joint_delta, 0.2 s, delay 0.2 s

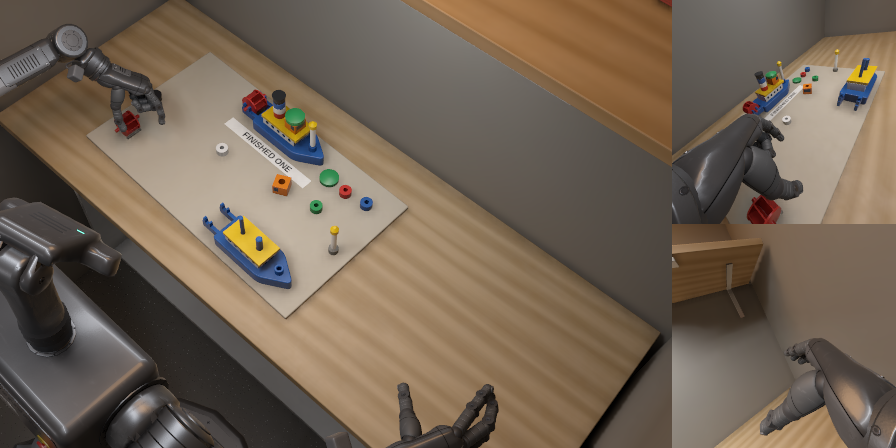R joints 17 51 67 134 66 -91 70, 327 -471 405, 86 38 -33, 49 -80 34, 96, tips 15 -12 123, 21 106 124, 4 106 125, -13 107 122, -28 104 102. L joints 99 75 -101 75 136 -66 -41, 477 417 110, -19 -35 -92, -81 58 -5, 46, tips 15 -5 125, 15 -88 126, 6 -44 74, -10 -40 66, -22 -39 60. Torso joints 248. Base. Camera -60 -574 1405, 41 33 -85, 67 -74 3

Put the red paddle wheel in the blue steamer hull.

L482574499502459622691501t500500500i500500500m500499499r500501499l500500500 B500500500
